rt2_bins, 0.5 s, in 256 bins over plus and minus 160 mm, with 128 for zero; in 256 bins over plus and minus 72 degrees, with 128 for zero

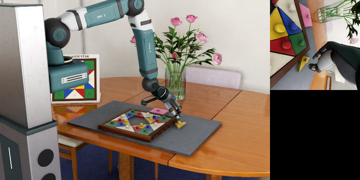R 603 -176 763, 20 -53 -82, 94 35 0, 11, tips 15 28 124, 15 65 126, 7 44 75. Base. Camera -628 -1034 1338, 70 65 -29, 68 -73 -1

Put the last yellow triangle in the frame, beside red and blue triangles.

0 128 128 122 127 128 129 224 128 128 128 128 128 128 128 128 128 128 128 128
